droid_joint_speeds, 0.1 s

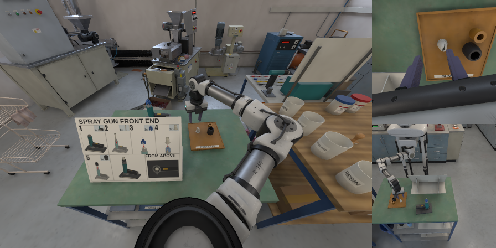R joints 50 96 -89 93 97 -91 27, 779 -27 105, -1 0 -100, 29 -96 -1, 44. Torso joints 658. Base. Camera 251 3 592, 71 3 -70, 4 -100 0

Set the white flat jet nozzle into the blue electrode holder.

[0.16, -0.15, -0.10, 0.09, -0.16, 0.10, -0.08, 0.60, 0.000, 0.000, 0.000, 0.00]
